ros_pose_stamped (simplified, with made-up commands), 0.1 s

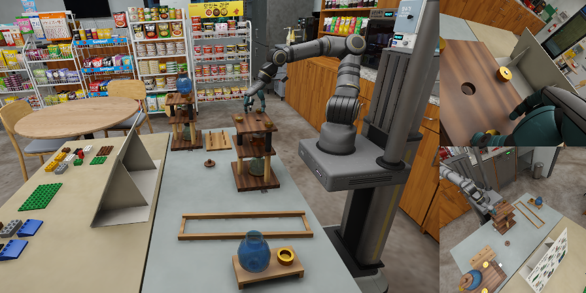R 382 -80 266, -1 0 -100, 97 24 0, 30, tips 38 10 102, 13 68 106, 5 37 62. Base. Camera 602 884 615, -7 -89 -46, -99 11 -5
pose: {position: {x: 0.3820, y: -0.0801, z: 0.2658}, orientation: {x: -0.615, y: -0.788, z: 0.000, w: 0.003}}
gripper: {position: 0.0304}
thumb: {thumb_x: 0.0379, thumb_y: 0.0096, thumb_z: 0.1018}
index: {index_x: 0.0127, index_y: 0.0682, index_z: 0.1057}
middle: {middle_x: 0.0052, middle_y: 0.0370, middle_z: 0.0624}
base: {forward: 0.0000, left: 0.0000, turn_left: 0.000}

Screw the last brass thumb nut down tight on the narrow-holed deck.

pose: {position: {x: 0.3627, y: -0.0897, z: 0.2657}, orientation: {x: -0.609, y: -0.793, z: 0.000, w: 0.000}}
gripper: {position: 0.0155}
thumb: {thumb_x: 0.0029, thumb_y: 0.0246, thumb_z: 0.1018}
index: {index_x: 0.0125, index_y: 0.0680, index_z: 0.1058}
middle: {middle_x: 0.0052, middle_y: 0.0370, middle_z: 0.0619}
base: {forward: 0.0001, left: -0.0004, turn_left: -0.001}
